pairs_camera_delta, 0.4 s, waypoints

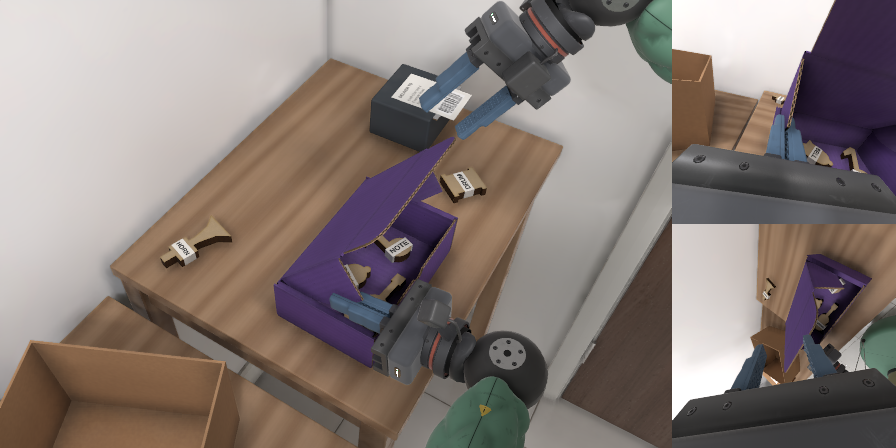R 128 -125 730, -67 54 51, 74 42 53, 52. L 8 93 791, -84 -33 43, 53 -65 55, 2. Base. Camera 764, 1 -65 -76

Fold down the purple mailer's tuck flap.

R: position x=-65 y=+38 z=-5 rotation rx=-19.7 ry=+20.5 rz=+11.3 | L: position x=-1 y=+0 z=+0 rotation rx=+0.3 ry=+0.1 rz=+0.0 grip=-2 | base forward=+0 left=+0 turn_left=+0.0
